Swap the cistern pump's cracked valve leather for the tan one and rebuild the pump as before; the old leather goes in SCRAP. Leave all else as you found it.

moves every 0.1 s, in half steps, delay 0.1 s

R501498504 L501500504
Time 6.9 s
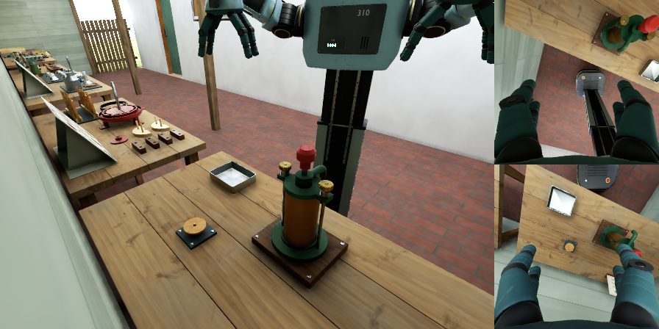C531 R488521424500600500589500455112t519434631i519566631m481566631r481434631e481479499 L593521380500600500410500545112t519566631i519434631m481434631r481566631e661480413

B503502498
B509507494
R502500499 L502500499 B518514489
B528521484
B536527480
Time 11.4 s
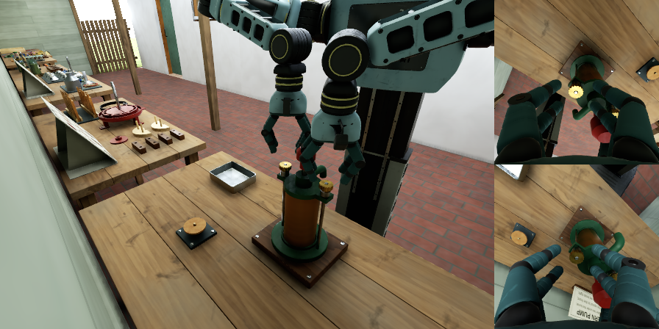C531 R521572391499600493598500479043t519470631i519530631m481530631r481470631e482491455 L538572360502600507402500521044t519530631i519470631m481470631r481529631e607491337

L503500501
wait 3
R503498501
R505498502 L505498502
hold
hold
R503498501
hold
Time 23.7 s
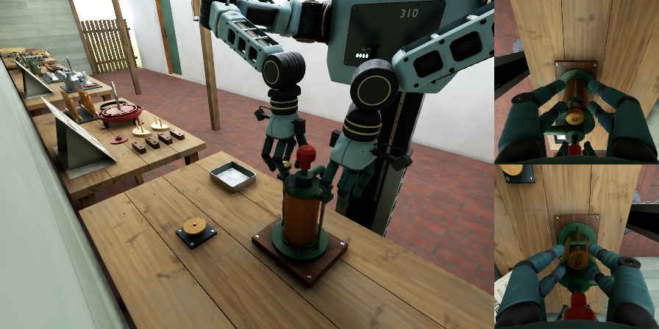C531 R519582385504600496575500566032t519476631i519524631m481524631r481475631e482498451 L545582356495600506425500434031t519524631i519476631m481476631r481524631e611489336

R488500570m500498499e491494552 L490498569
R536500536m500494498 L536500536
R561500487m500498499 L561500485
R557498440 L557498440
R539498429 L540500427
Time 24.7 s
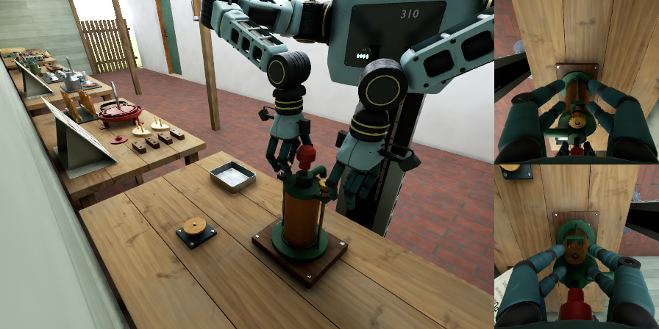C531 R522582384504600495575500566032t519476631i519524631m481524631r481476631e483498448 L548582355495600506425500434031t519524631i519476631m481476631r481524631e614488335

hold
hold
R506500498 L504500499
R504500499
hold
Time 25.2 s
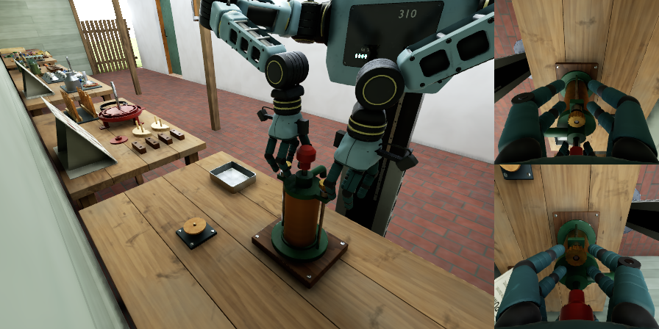C531 R522582384505600495575500566032t519476631i519524631m481524631r481476631e483498448 L548582355495600505425500434031t519524631i519476631m481476631r481524631e614489335

hold
L502500499
hold
hold
R471498508 L471498508
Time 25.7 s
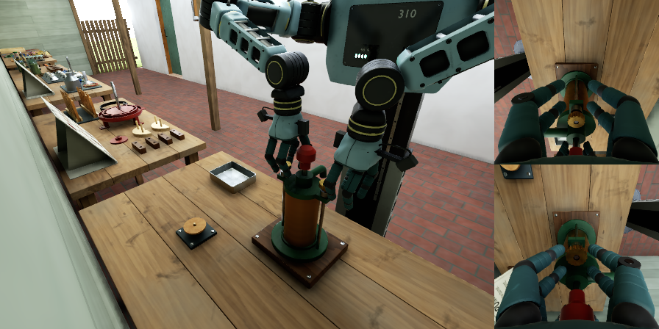C531 R522582384505600495575500566032t519476631i519524631m481524631r481476631e483498448 L548582355495600505425500434031t519524631i519476631m481476631r481524631e614489335

R443498518 L443498520e444508522
R437498545 L438498547e434504529
R456500568 L459500570e446500527
R501500563 L500498561e481490513
R539500533m500493499 L539500533m500506499
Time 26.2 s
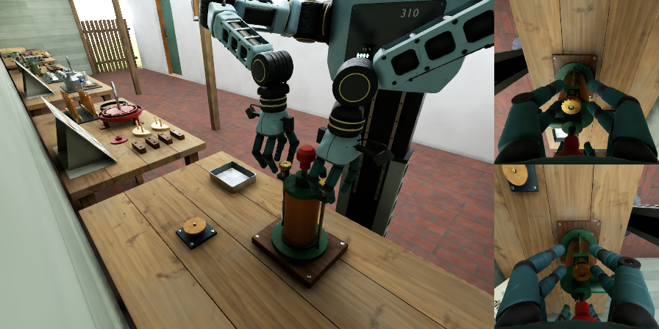C531 R514582392505600494575500566032t519476631i519524631m481526631r481476631e480498459 L540582363496600505425500434031t519524631i519476631m481474631r481524631e605489339

R559500481m500497500 L559498480
R554498441m500499500 L555498440m500501500
R516498437 L516500435
R473498461r500506499 L474500462r500494499
R446498515r500502499 L446500517
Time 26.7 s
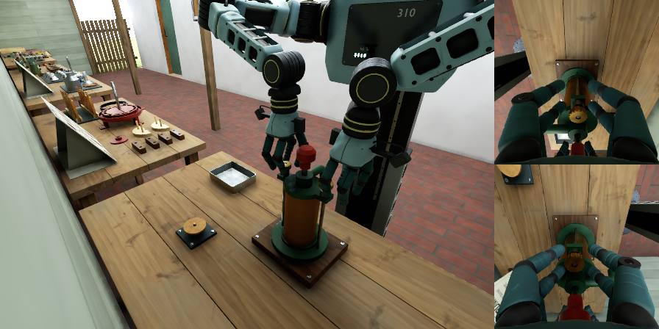C531 R520582385504600495575500566032t519476631i519524631m481524631r481475631e482498450 L546582356495600506425500434031t519524631i519476631m481476631r481525631e611488336

R445500560r500501500 L445498562r500499500
R482500570e489496555 L484498569
R524500551 L523498549
R556500497 L556500495
R563498450 L563498448m500501500
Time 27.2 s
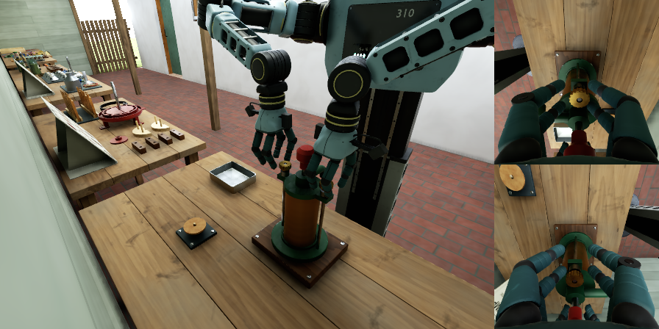C531 R517582394505600494575500566032t519476631i519524631m481525631r481476631e480498458 L542582365495600505425500434031t519524631i519476631m481476631r481525631e608488338

R529498433 L529500433e534504482
R490498446 L488500447r500494499e495512498
R453498498 L451498498
R438498547 L438498547
R467500569 L469498570
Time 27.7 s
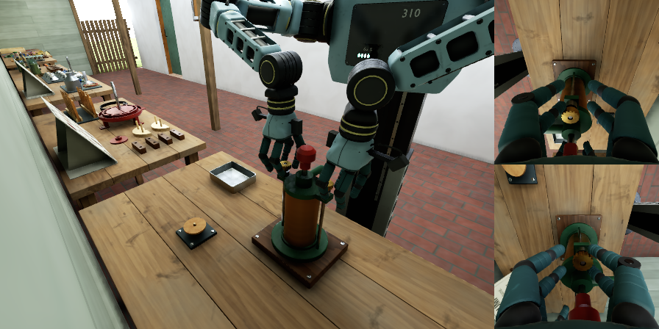C531 R517582386505600495575500566032t519476631i519524631m481525631r481476631e481498451 L543582356495600506425500434031t519524631i519476631m481475631r481524631e610489336

R507500563 L509498562
R548500515m500495499 L546500516m500505499
R566498464m500498500e516494435 L566500464
R543498436e519496428 L541500437m500501500
R505498437r500504499e514498450 L505500437
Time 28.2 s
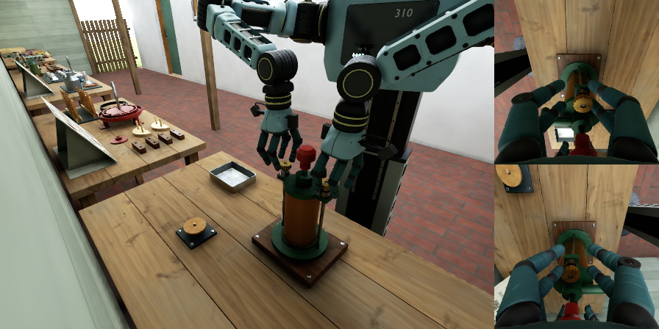C531 R519582391505600494575500566032t519476631i519524631m481524631r481471632e480498456 L545582362495600505425500434031t519524631i519476631m481476631r481529632e609487337

R463498479r500505499 L463498479r500495499
R438498530 L438498530
R455500565r500501500 L457498566
R491500571 L493498572r500501500
R535500532m500494499 L535500532m500506499r500501500e515480499
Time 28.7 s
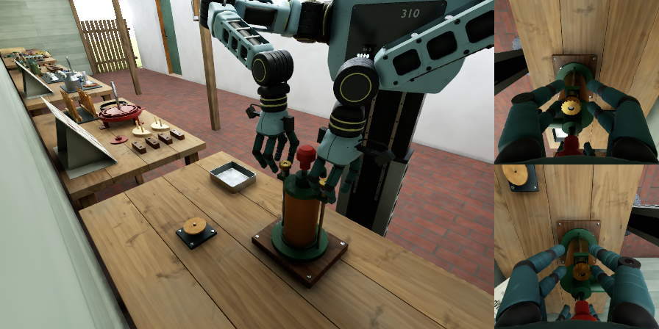C531 R514582391505600495575500566032t519476631i519524631m481528632r481476631e480498456 L540582362496600505425500434031t519524631i519476631m481473632r481524631e606489338

R564500484 L562500483m500502499
R552498444 L552500442m500501500
R522498431 L522500429r500497500
R479498463r500506499 L477500464r500493499
R444498509 L443498512r500497500
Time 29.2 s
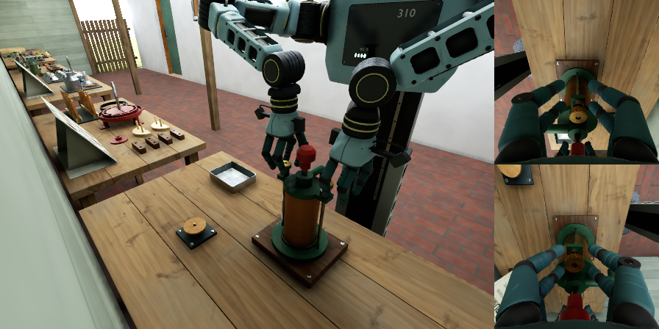C531 R520582386504600495575500566032t519476631i519524631m481524631r481475631e482498451 L546582356495600506425500434031t519524631i519476631m481476631r481526631e612487336

R447500555r500501500 L448498556
R475500574 L477498574
R519500548e496494520 L521498548m500506499
R556500504e509490465 L556498504
R558498454 L560498454
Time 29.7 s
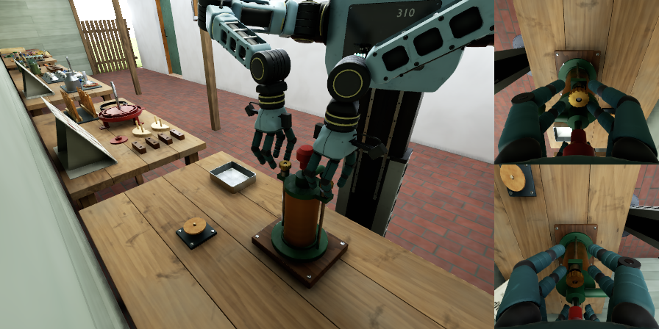C531 R516582394505600494575500566032t519476631i519524631m481524631r481476631e480498458 L542582365496600505425500434031t519524631i519476631m481476631r481524631e607487338

R537498430 L536500428
R493498449r500505499 L493502449
R452498491 L452500491r500496499
R443498543 L443498543
R456500573 L456498575
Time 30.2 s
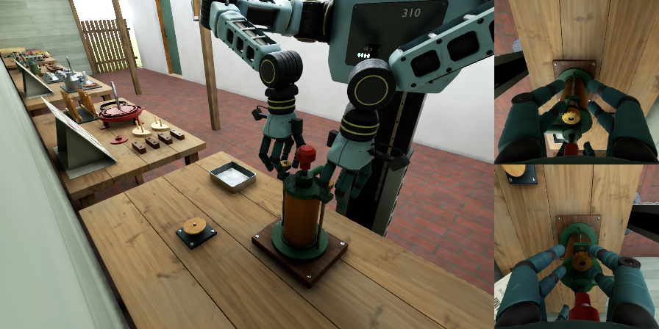C531 R516581387505600495575500566032t519476631i519524631m481529632r481476631e481499454 L542582357496600506425501434031t519524631i519476631m481473632r481524631e608489337

R474500566m500495499 L474496566m500503499
Rm500495499 Lm500505499
L500500513m500502500
L506500500m500501500
hold
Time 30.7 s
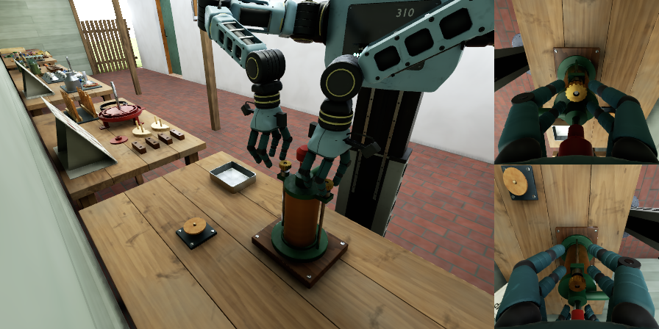C531 R512582395505600495575500566032t519476631i519524631m481524631r481476631e479499462 L538582366496600505425500434031t519524631i519476631m481476631r481524631e603489340

hold
Rm500501500
R499500504
R499500504 L499498504
R499500504 L499498504
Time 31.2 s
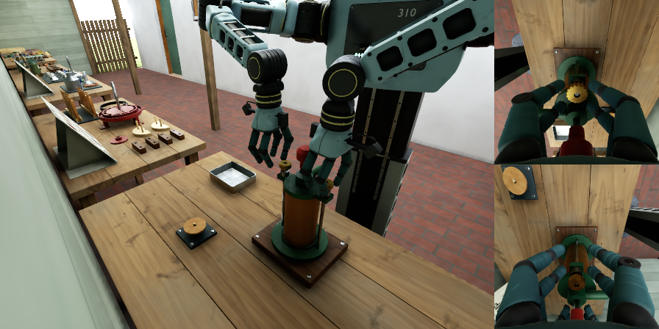C531 R512582395505600495575500566032t519476631i519524631m481524631r481476631e479499462 L538582366496600505425500434031t519524631i519476631m481476631r481524631e603489340

hold
R501498504
hold
hold
L503500501
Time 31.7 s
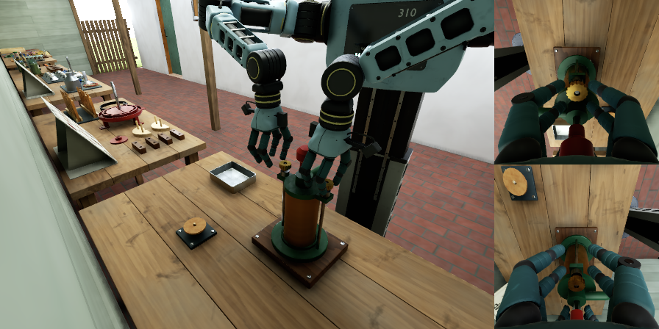C531 R512582396505600495575500566032t519476631i519524631m481525631r481476631e479499463 L538582366495600505425500434031t519524631i519476631m481476631r481524631e603489340

hold
R523500498 L523500498e510490499
R549500495e507490466 L549498495
R564498476e511494441 L565498473
R561498449e517496422 L562498447
R531498436e518498430 L530500434r500498500
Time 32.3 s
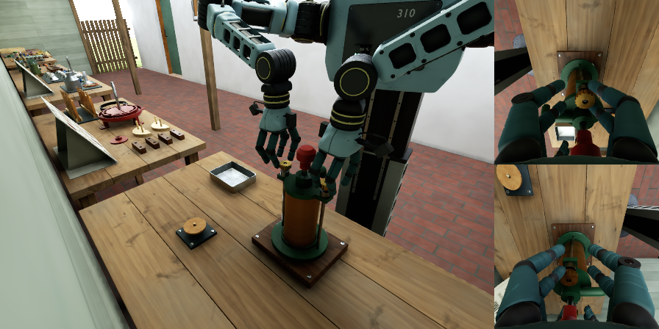C531 R518582393504600495576500565032t519476631i519524631m481525631r481469632e480498456 L544581363495600505425499434031t519524631i519476631m481476631r481531632e609486338

R499500441e512504456 L495500443r500492499
R464496476r500508499 L461498480r500494499
R440498521r500503500 L440498527r500498499
R448500556r500501500 L452500561
R474500572m500497500r500499500 L480498575
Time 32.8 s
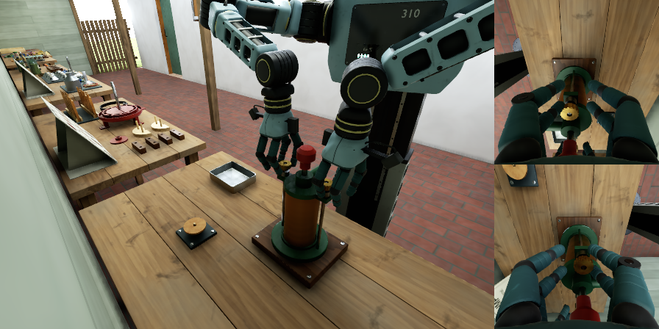C531 R516581387505600495575500566032t519476631i519524631m481530632r481477631e481498453 L542582358496600506425501434031t519524631i519476631m481471632r481523631e608488338

R514500552m500492499 L519500548
R554500515m500496500 L557500506
R566498471 L565498462m500501500
R554498437 L548498432
R517498435 L511500439
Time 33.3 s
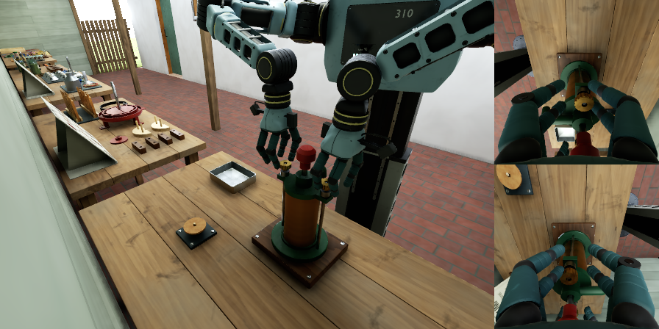C531 R519582391504600495576500566032t519476631i519524631m481524631r481469632e481499454 L545581361495600505425500434031t519524631i519476631m481476631r481530632e611486337

R479498457m500501500r500508499 L469500466r500492499
R448498501r500504499e492502526 L443498513r500497500
R436500546r500501500e486496562 L441498555r500499500
R460500567e487496566 L471498569
R496500567m500493498 L508500561m500507499r500501500
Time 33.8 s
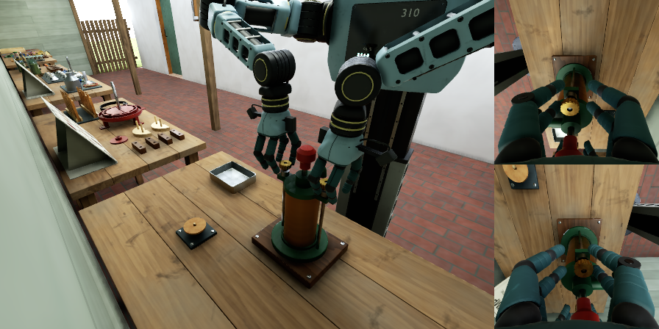C531 R514581389505600495575500566032t519476631i519524631m481530632r481476631e480499455 L540581360496600506425500434031t519524631i519476631m481470632r481523631e607488338

R537500534m500494499 L545500520
R566498490m500498500 L567500474m500501500
R562498453 L554498441
R535498431 L522500431r500497500e528506484
R498500446r500508499 L483500457r500492499
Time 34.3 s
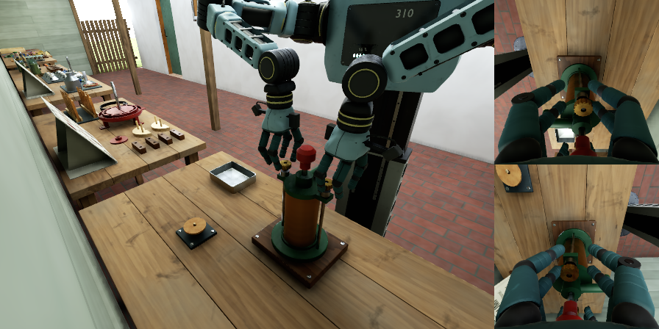C531 R519581391504600495576500566032t519476631i519524631m481524631r481469632e480498456 L546581361495600505425500434031t519524631i519476631m481476631r481529632e610486337

R459498478 L448498497
R441498525r500502499 L442498541r500499500
R445500562 L459498571
R477500567 L495498565m500506499
R517500554m500493498 L536500536m500506499
